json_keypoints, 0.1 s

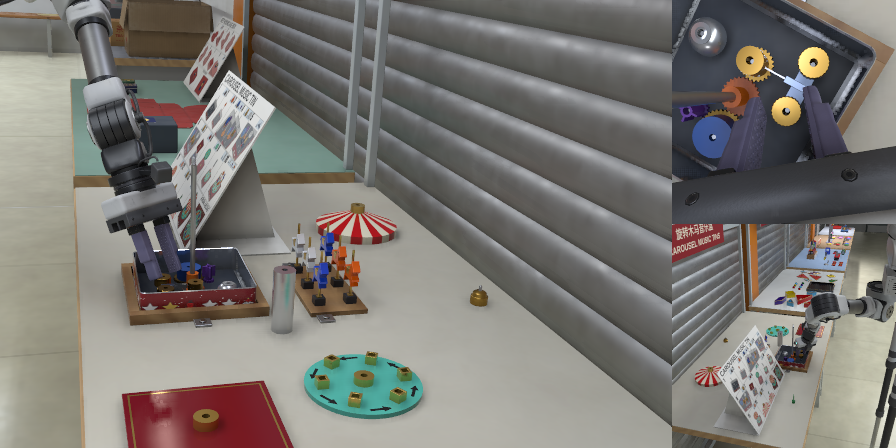R 598 -72 51, 30 -34 -89, -75 -66 0, 31. Base. Camera 496 -1214 509, 29 90 -31, 96 -28 7
{"arm": {"points": [562.4, -31.1, 157.7, 617.2, -55.0, 50.5, 578.8, -89.0, 50.7]}, "base": [0.0, 0.0, 0.000]}

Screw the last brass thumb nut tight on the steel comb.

{"arm": {"points": [548.5, -51.5, 158.3, 609.0, -48.3, 51.6, 589.9, -95.8, 51.5]}, "base": [-0.1, 0.0, 0.000]}
